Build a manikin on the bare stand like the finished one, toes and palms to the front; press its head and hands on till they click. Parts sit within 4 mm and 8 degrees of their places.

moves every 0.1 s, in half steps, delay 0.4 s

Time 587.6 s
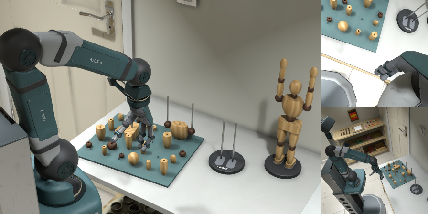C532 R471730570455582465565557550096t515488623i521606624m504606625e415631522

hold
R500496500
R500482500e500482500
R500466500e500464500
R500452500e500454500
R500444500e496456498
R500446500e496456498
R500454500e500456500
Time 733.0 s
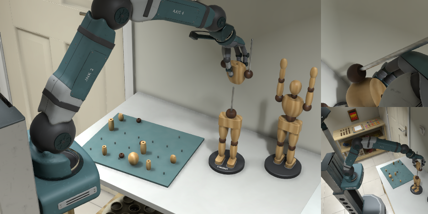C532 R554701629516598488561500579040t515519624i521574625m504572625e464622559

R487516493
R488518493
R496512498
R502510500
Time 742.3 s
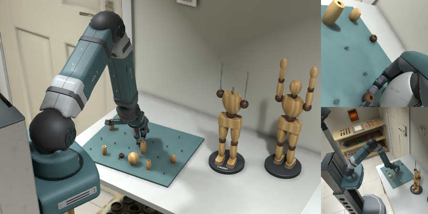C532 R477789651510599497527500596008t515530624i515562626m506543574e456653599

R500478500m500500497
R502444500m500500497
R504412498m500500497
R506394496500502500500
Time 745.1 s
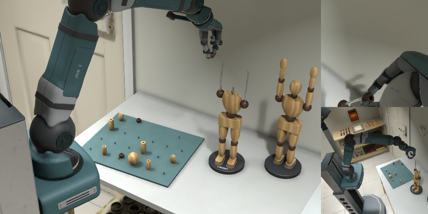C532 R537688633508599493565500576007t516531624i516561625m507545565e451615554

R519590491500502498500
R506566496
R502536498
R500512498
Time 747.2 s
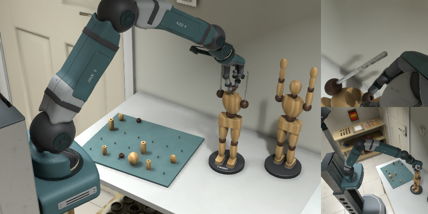C532 R553716628508599492571500570007t516531624i516561625m507545565e467625561

hold
Rt500504499i500497499
R500498500t500501500i500499500
R498490500t500499500i500501500
R498458500t500497500i500503500
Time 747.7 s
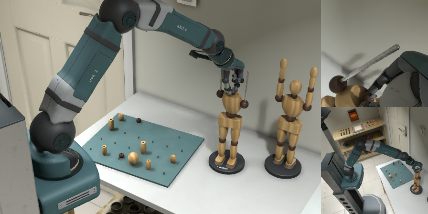C532 R553719628508599492571500571007t516531624i516561625m507545565e468626562

R496424500t500495500i500505500
R486402499500498500500t500484500i500517500m500498503
R474398498498496500500i500516500m500499504
R454406496498492498500t500489500m500500506
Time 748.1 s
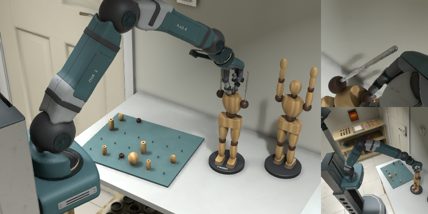C532 R553718628508599492571500571009t515530624i516562625m507545565e468626562

R432422495496486498500m500500506
R410460493496482496500m500500505
R398496494496480496500
R394524494496480496500
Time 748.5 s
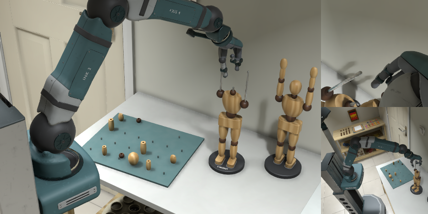C532 R549698628508599492569500572030t515516624i515578625m507543568e462621558

R394540496496478496500
R396550496496478496500
R400556496496478498500
R404558497496478498500
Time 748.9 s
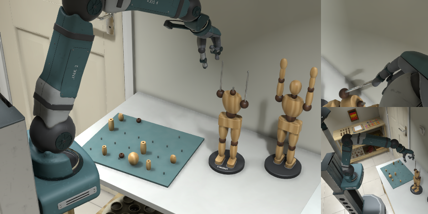C532 R531692626513599491560499580034t515513624i515580625m507543574e449613550

R406562497498478496500
R406566497498478496500
R410568495498478498500
R416574496498478498500
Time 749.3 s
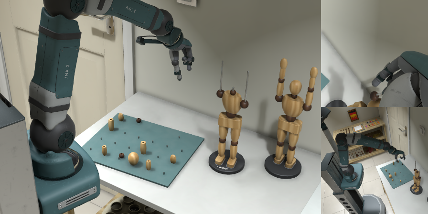C532 R510702625518598491546500589034t515513624i515580625m507543574e439610545

R420582498498478498500
R428588498498480498500
R436592497498482498500
R444598498500484498500
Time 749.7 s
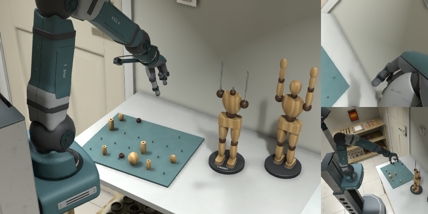C532 R492716624522597493532499595034t515513624i515580625m507543574e435609543

R452600498500486498500
R462604499500490498500
R470608500500492500500
R476608500500494500500
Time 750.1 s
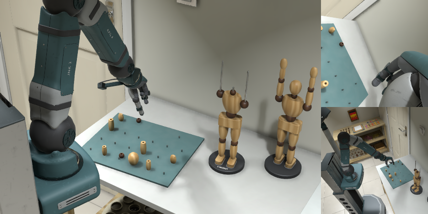C532 R479735623526597495518500598034t515513624i515580625m507543574e437611550

R482606499500494500500
R490596499
R494580500
R498546500
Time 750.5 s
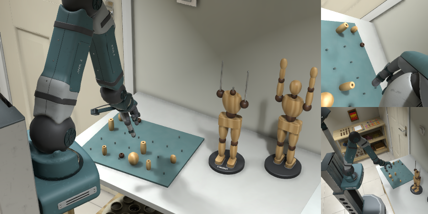C532 R472756623527596497511500599034t515513624i515580625m507543574e445619568

hold
R500500500
hold
R500502500t500506500i500495500
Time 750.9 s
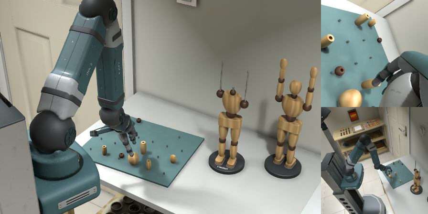C532 R470775623527596497509501600034t515513624i515580625m507543574e452634586

R500516500
R500532500i500495500
R500538502t500504500i500496500
R500534502t500504500i500496500
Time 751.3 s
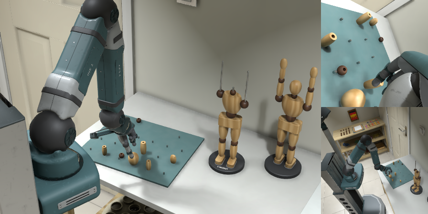C532 R470776623527596497509500600034t515513624i515580625m507543574e453636588

R500520500i500496500
Rt500504500i500496500
Rt500504500i500496500
Rt500501500i500499500
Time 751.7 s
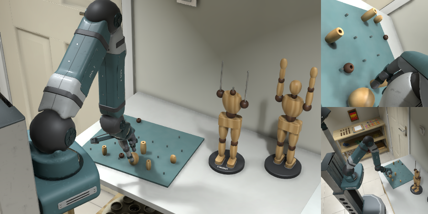C532 R470782623527596497509501600025t515519624i516574625m507543574e455641592

Rt500504499i500496499m500500499
Rt500508498i501492498m500500497
Rt500510498i501490498
Rt501510498i501490498m500500497
R500496500m500500497
